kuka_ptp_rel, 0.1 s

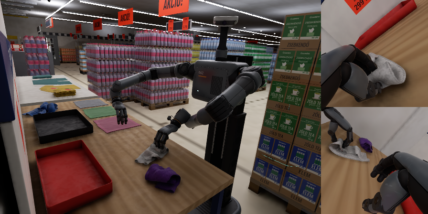R joints 21 80 -31 91 139 -60 -83, 514 -327 102, 10 33 -94, 26 90 34, 50, tips 17 13 123, 27 80 125, 6 80 125, -16 80 121. L joints 70 17 -114 111 11 -102 135, 418 -72 24, 34 4 -94, -93 -11 -34, 14, tips 17 -34 122, 25 -64 124, 6 -66 124, -14 -63 121. Torso joints 670. Base. Camera 1026 654 537, -61 -74 -29, -78 63 4

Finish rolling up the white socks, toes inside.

R: PTP_REL {A1 0.02, A2 0.00, A3 -0.02, A4 0.05, A5 -0.03, A6 0.04, A7 0.05}
R: GRIP(50.5)
L: PTP_REL {A1 0.06, A2 1.71, A3 2.00, A4 1.44, A5 2.03, A6 2.06, A7 -1.48}
L: GRIP(0.2)
